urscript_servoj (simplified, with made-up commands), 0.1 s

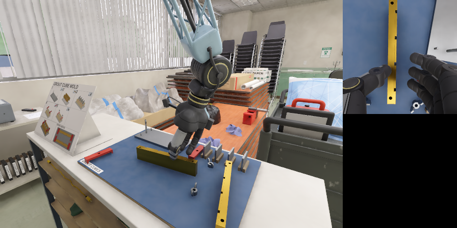R joints 14 43 6 104 21 43 -44, 687 -13 939, -8 33 -94, 95 31 2, 34, tips 0 -29 177, 30 28 178, 0 28 178, -30 28 178. Torso joints 581. Camera 338 -356 1220, 65 70 -31, 73 -68 -2
servoj([0.2382, 0.7449, 0.1041, 1.8163, 0.3656, 0.7569, -0.7614])
rq_move(198)
set_thumb([0.000, -0.029, 0.177])
set_index([0.030, 0.028, 0.178])
set_middle([0.000, 0.028, 0.178])
set_ring([-0.030, 0.028, 0.178])
set_torso([0.581])

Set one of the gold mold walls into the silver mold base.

servoj([0.2493, 0.7019, 0.1234, 1.8559, 0.3776, 0.7376, -0.7730])
rq_move(186)
set_thumb([0.000, -0.036, 0.180])
